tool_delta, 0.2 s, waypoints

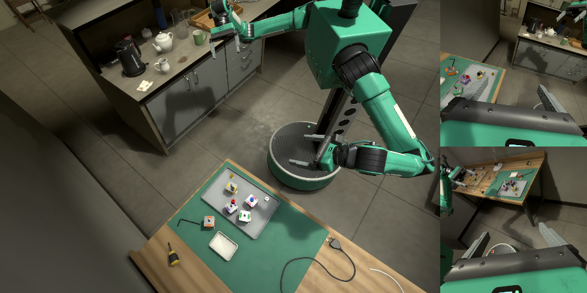R -30 579 952, 7 64 -77, -96 24 11, 110. L 221 648 424, -71 47 53, 58 -5 81, 110. Camera 1735, -8 81 57, 100 10 0

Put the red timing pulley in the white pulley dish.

R500500500 L500500500
